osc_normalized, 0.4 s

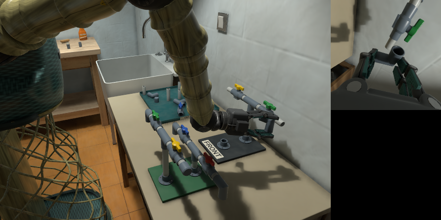R 837 -510 213, 95 -28 -16, 21 13 97, 53. Base. Camera 278 -1031 653, 30 82 -48, 94 -35 -2

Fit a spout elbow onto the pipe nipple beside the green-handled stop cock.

[0.200, -0.324, -0.115, 0.187, -0.227, -0.305, 0.23, 0.000, 0.000, 0.000]
